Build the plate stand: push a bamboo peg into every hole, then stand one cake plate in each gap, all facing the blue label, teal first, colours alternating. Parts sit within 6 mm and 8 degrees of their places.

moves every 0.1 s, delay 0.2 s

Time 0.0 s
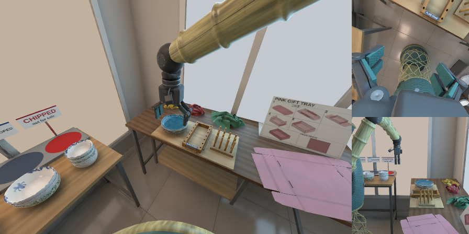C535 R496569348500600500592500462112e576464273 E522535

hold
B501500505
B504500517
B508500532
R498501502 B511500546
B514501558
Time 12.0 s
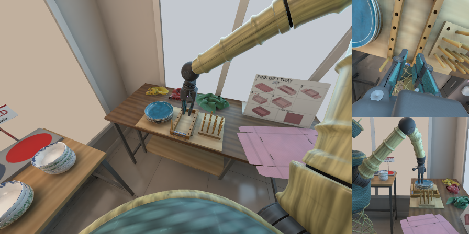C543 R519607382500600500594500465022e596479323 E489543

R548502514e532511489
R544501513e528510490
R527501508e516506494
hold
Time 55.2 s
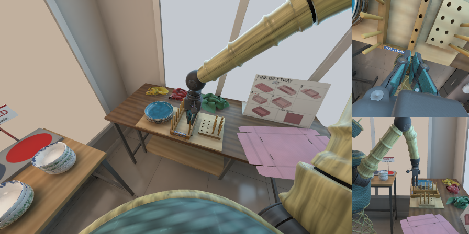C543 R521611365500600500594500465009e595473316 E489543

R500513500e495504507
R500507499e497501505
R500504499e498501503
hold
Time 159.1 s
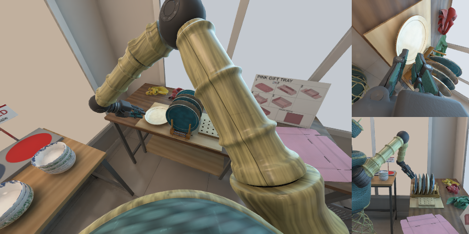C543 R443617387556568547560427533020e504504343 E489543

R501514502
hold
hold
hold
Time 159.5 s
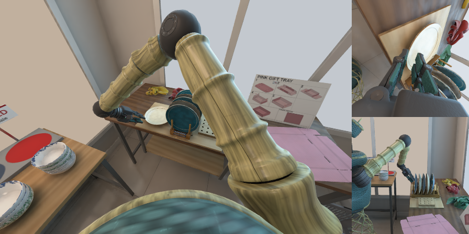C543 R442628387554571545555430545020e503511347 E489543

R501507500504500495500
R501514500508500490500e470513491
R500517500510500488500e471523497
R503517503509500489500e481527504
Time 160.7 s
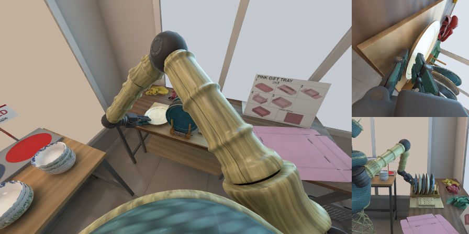C543 R450638393566553554541415533020e495522349 E489543

R500501500
R500500500500500500487
hold
hold
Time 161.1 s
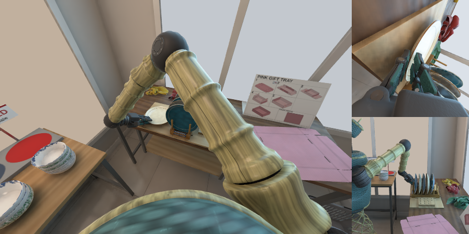C543 R451639394566553554541415533013e495522349 E489543

hold
R500498500
R500493500e505496501
R500485499e506491499
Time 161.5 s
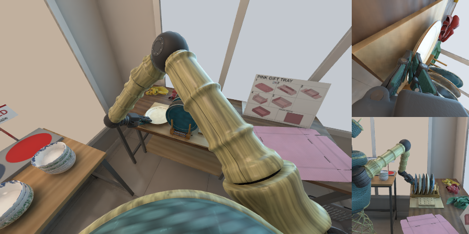C543 R451639394566553554541415534006e495522349 E489543

R500478499e506486496
R500474499e505484494
R500481500
R500493500501500499500
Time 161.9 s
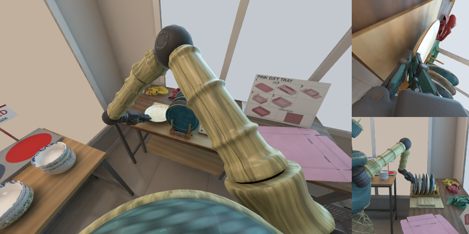C543 R451632394565554553542416534006e498519349 E489543

hold
hold
R498492503504502500500
R495485507508505502500
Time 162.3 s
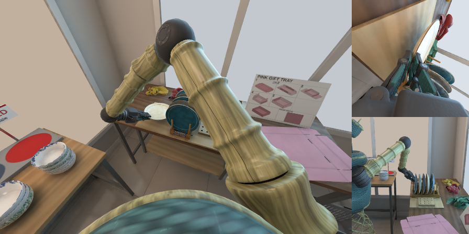C543 R451629394565554554542416534006e500515348 E489543

R492475512512509504500e493495493
R489467516516512505500e491495492
R487458522520515507500
R486451525523517509500
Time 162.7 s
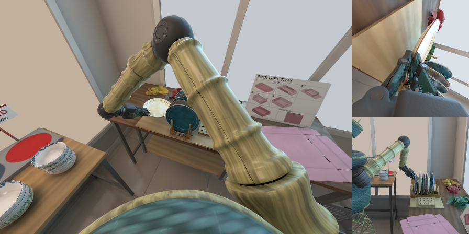C543 R449621399568550553549415518006e498514346 E489543

R489448527525518509500e489492488
R495449527525518509500e492495492
R506453526525519509500e497493493
R515457523525519509500
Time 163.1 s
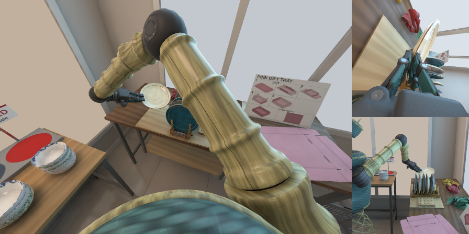C543 R444600410576543549560424474006e493511341 E489543

R523460521525518509500
R528461521525518509500e512488499
R530461520524519509500
R532460519524519509500
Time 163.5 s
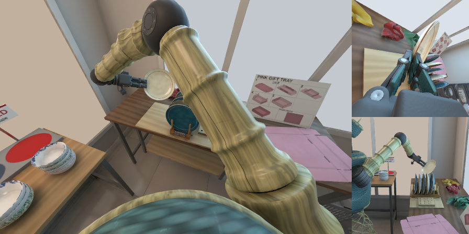C543 R451581420583539541556452433006e494506339 E489543

R535461516524519509500e519485499
R540464512524518509500e525483501
R549478506521517508500e526478495
R555492498518515507500e522472487
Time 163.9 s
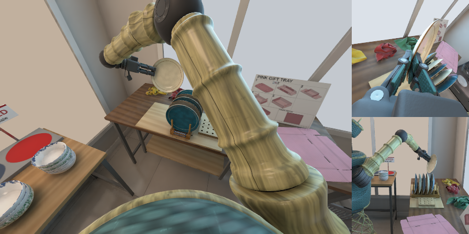C543 R467564428587540529536490407006e502501339 E489543

R555502492516513505500e524473487
R552510489513510504500e517475485
R547524489508507503500e512483489
R538534489504505501500
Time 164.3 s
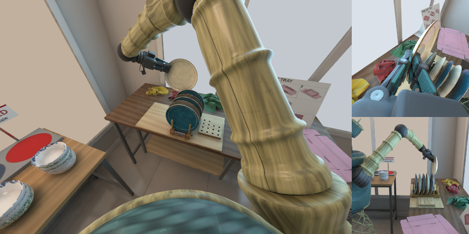C543 R491562427588543522515520403006e513489336 E489543

R524542491
R513547495e501515514
R504547497500500499500
R501545499
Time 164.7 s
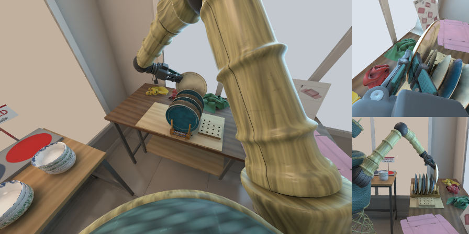C543 R505579423587544520508527404006e518485334 E489543

R499537499e493520514
R498527498e497516512
R500515499e498508506
Re498502501
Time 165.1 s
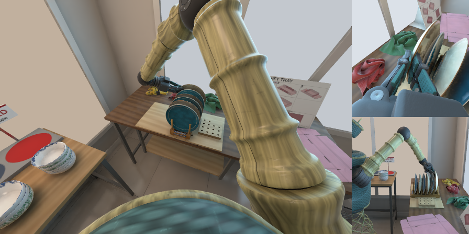C543 R506597423588544520508527404006e516494341 E489543

hold
R499499499499500499500
hold
hold
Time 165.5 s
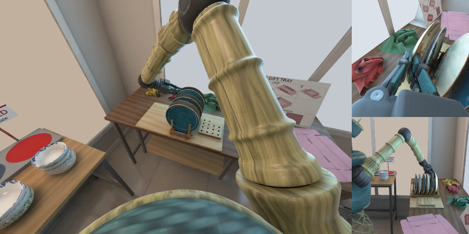C543 R506599423587544520508527404006e516496342 E489543

R501500499
R501501500
R501503500
R500504500
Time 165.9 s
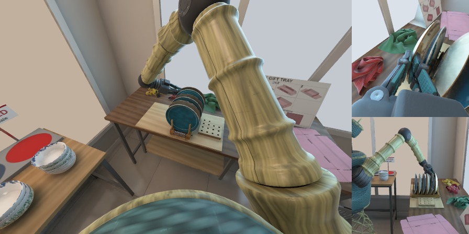C543 R506600423587545519508526404006e516496343 E489543

hold
hold
hold
hold
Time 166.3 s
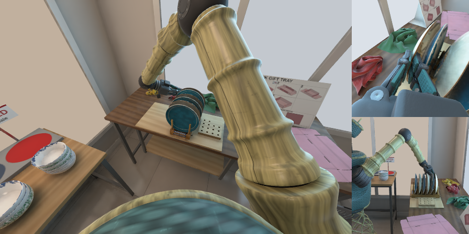C543 R506601423588544519508526404006e515497343 E489543

hold
R500500499500500500510
R500500499500500500508
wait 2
R491496498
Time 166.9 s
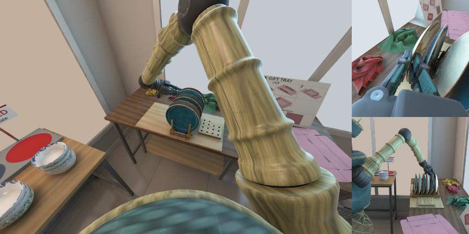C543 R506601423587545519508526404014e515497343 E489543

R475487494
R463478491500500500519e482497490
R459473491e483496489
R461471492500500500540e482496488
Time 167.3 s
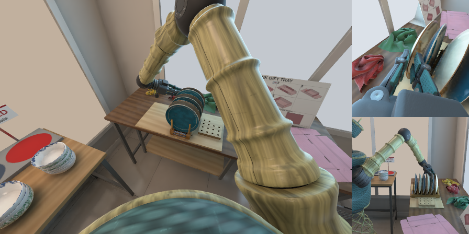C543 R501599422587545519508526404014e512497341 E489543

R461468491e481495486
R469474492e485496489
R485487496
hold
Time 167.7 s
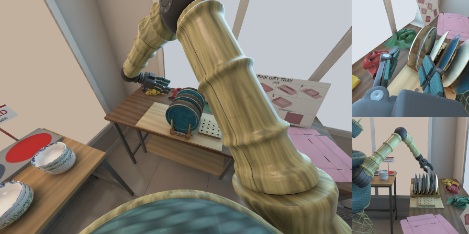C543 R484586418587545519508526404060e504494336 E489543

hold
hold
R508507497498500500485
R517516495495500501471
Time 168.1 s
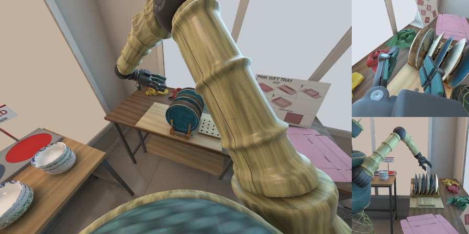C543 R480583417587545519508526404060e502494334 E489543

R521519495494500502500e518499508
R520518494494501503483e519500509
R519517493495501502500e517500508
R518516494495500502500
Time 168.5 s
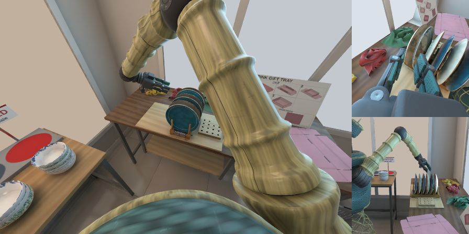C543 R486588415587547517508521402031e507494336 E489543

R511511497
hold
hold
hold
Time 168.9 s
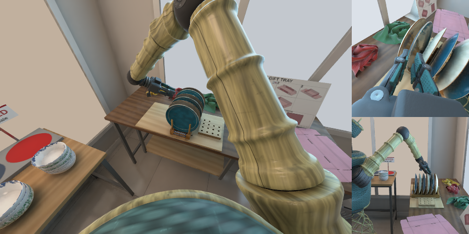C543 R493595413585550513507514401016e513494339 E489543

R507503501
R515508502
R517510502e510502505
R516509502e510503506
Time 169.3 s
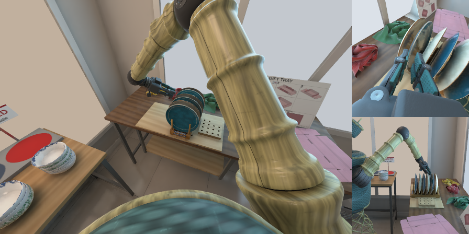C543 R494596413585550513507514401016e513494340 E489543

R516508503
R514507502500500500484
R508505502
hold
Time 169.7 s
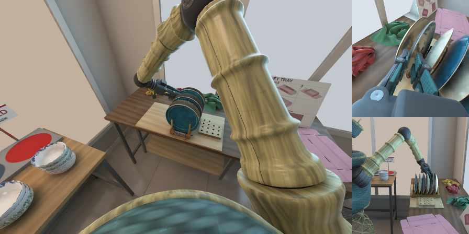C543 R502600414585550513507514401016e517494341 E489543

R500499501
R500499500
hold
hold
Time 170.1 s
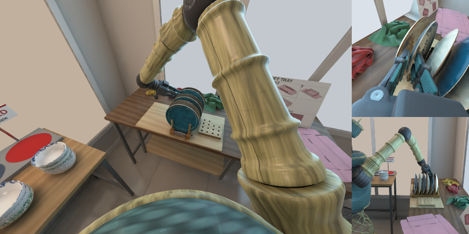C543 R504601415585550513507514401015e518495342 E489543

hold
hold
R500497497501500499500
R499495496503500498500
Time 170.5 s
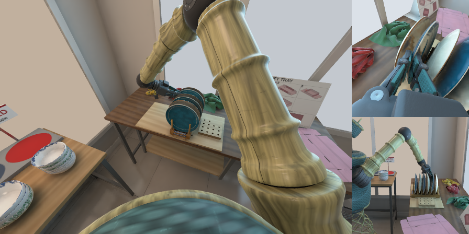C543 R504601415585550514507515401006e518494342 E489543

R498495495506500496500
R498496495507500496500e488498495
R499498497505500497500e493499497
hold
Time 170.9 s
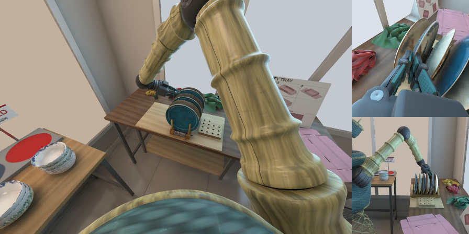C543 R503600414586548516507521402006e515493340 E489543

hold
hold
R498500500
R499502500
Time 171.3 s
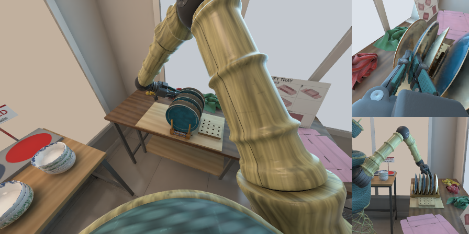C543 R503600413587545518507525403006e514493339 E489543

R499503500
R500503500
R500502499
hold
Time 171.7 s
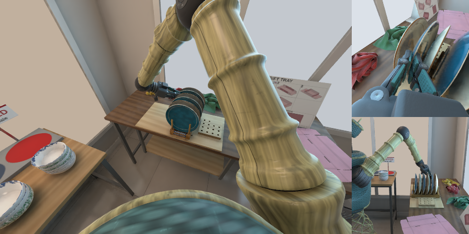C543 R503601414587545518507525403006e514493339 E489543

hold
hold
R500501500500500500510
R500501500500500500508
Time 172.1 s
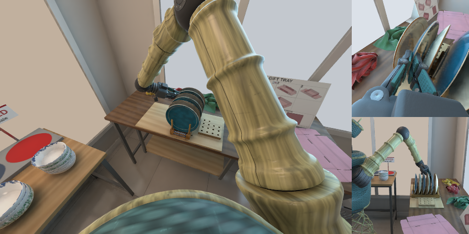C543 R503601414588544519508525403006e513494339 E489543

hold
hold
R491495498
R475487494e490499494
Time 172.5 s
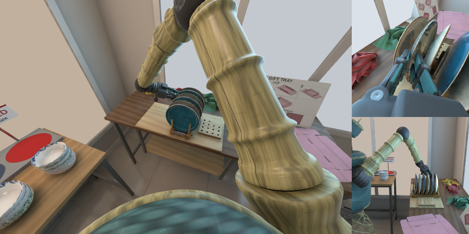C543 R503601414588544519508525403014e513494339 E489543

R463479491500501500519e486497491
R460473491e482496488
R461470492500500500540e482495486
R461468492500500500527e482495486
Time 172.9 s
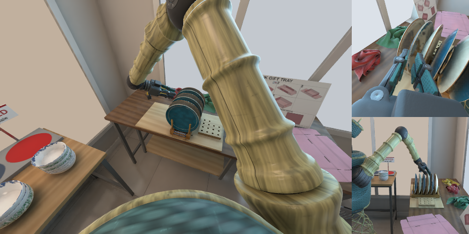C543 R491595411588545518507525403028e509493337 E489543

R470474493e486496489
R486489497e494499495
R498499500e498501499
hold
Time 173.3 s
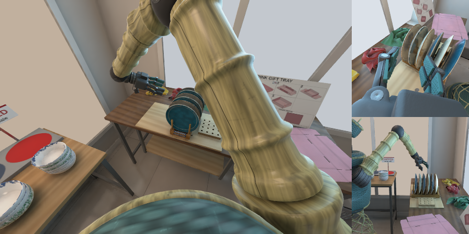C543 R477583408588545518507525403060e502491332 E489543

hold
hold
hold
hold
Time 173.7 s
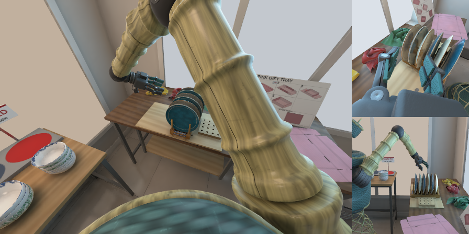C543 R477583408588545518507525403060e501491331 E489543

hold
hold
hold
hold
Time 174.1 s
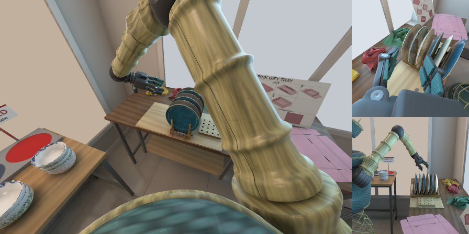C543 R477583408588545518507525403060e501491331 E489543

hold
hold
hold
hold
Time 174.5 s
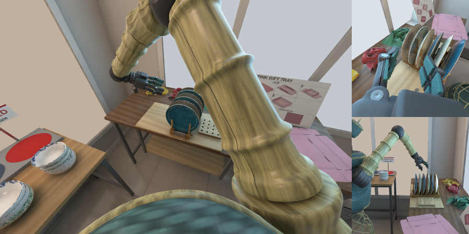C543 R477583408588545518507525403060e501491331 E489543

done
